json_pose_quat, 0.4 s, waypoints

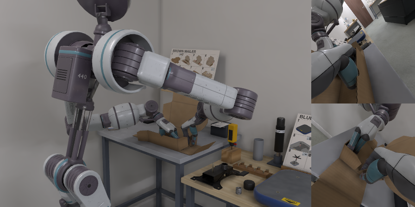R 670 11 34, 20 -1 -98, -7 100 -2, 0, tips 20 47 153, 27 65 154, 6 65 154. L 577 79 16, 13 -18 -97, -3 98 -19, 34, tips 23 -22 140, 23 -99 145, 8 -55 93. Base. Camera -732 -1121 637, 69 70 -21, 71 -70 0
{"right": {"position": [0.670, 0.011, 0.034], "rotation": [0.102, -0.036, 0.994, -0.007], "gripper": 0.000, "thumb": [0.020, 0.047, 0.153], "index": [0.027, 0.065, 0.154], "middle": [0.006, 0.065, 0.154]}, "left": {"position": [0.577, 0.079, 0.016], "rotation": [0.066, -0.021, 0.993, -0.093], "gripper": 0.034, "thumb": [0.023, -0.022, 0.140], "index": [0.023, -0.099, 0.145], "middle": [0.008, -0.055, 0.093]}, "base": [0.000, 0.000, 0.000]}

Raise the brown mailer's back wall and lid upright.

{"right": {"position": [0.668, 0.011, 0.012], "rotation": [0.099, -0.035, 0.994, -0.007], "thumb": [0.027, 0.071, 0.144], "index": [0.029, 0.046, 0.146], "middle": [0.007, 0.059, 0.151]}, "left": {"position": [0.581, 0.080, 0.034], "rotation": [0.066, -0.014, 0.990, -0.125], "gripper": 0.026, "thumb": [0.024, -0.030, 0.137], "index": [0.024, -0.088, 0.142], "middle": [0.009, -0.054, 0.089]}, "base": [0.000, 0.000, -0.001]}
